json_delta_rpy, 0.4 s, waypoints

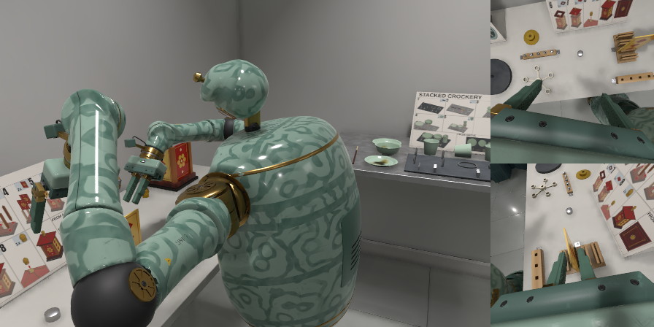R 484 31 188, 4 71 -70, 100 -5 1, 22. L 306 375 328, 43 0 -90, -32 -93 -16, 110. Base. Camera -250 817 649, 41 -85 -33, -90 -43 -2

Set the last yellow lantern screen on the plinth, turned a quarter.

{"right": {"position": {"x": -6.6, "y": 11.5, "z": -1.3}, "rotation": {"roll": 0.6, "pitch": 0.1, "yaw": 2.3}}, "left": {"position": {"x": -0.1, "y": -0.4, "z": 0.2}}, "base": {"forward": 0.0, "left": 0.2, "turn_left": 0.0}}
